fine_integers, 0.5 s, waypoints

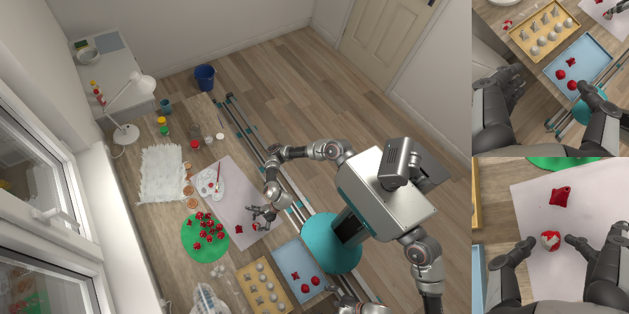R 511 -216 49, 54 -2 -84, -4 -100 0, 47, tips 0 -33 145, 23 98 133, 0 31 146, -23 98 133. L 459 246 192, 40 -47 -79, -72 -69 5, 89, tips 0 54 145, 23 -52 147, 0 -52 147, -23 -52 147. Base. Camera 828 156 1523, -24 -46 -86, -89 46 0
51105,-21573,4899,30003,-595,8875,4684,0,-3339,14489,2303,9767,13346,0,3115,14629,-2303,9767,13346,45916,24551,19191,25074,-10458,8358,8898,0,5445,14483,2303,-5223,14693,0,-5223,14693,-2303,-5223,14693,0,0,0

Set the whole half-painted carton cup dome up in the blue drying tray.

51125,-21664,1430,30057,-1714,8046,4708,0,-3282,14423,2303,10226,12898,0,3153,14635,-2303,10215,12910,45919,24540,19202,25072,-10460,8356,8906,0,5452,14473,2303,-5261,14690,0,-5261,14690,-2303,-5261,14690,0,0,-5
